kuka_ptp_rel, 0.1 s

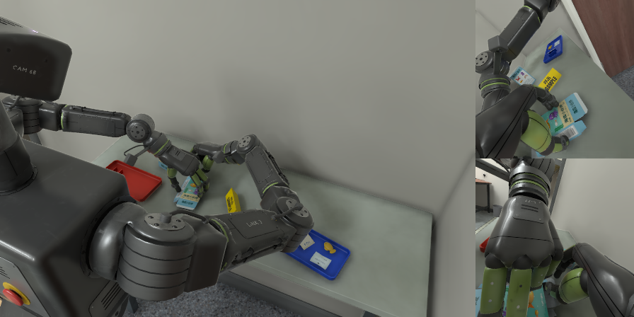R joints 58 25 -69 69 116 -52 -45, 505 15 20, -26 42 -87, 38 87 31, 13, tips 15 33 124, 24 61 126, 6 61 125, -10 40 66, -21 39 60. L joints 70 33 -90 99 90 -39 -26, 433 -15 20, 2 -15 -99, -12 98 -15, 56, tips 15 -12 124, 23 -81 126, 6 -84 125, -10 -42 56, -22 -42 51. Torso joints 380. Base. Camera -190 -440 773, 70 31 -65, 42 -91 1

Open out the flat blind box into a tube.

R: GRIP(23.0)
L: PTP_REL {A1 -0.56, A2 0.59, A3 0.58, A4 0.19, A5 0.97, A6 0.57, A7 -1.32}
L: GRIP(39.9)
